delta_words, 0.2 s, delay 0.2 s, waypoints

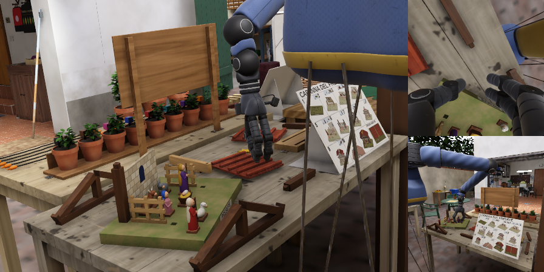R 121 419 1285, 5 99 -15, 23 -16 -96, 37, tips 0 -31 176, 15 29 178, -15 29 178. Base. Camera 554, -2 26 96, 100 9 0

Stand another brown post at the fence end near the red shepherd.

R right 66 down 37 away 21 tipaway 10 ccw 24 tipright 4 open 1t500500500i500501500m500500500 B500500500
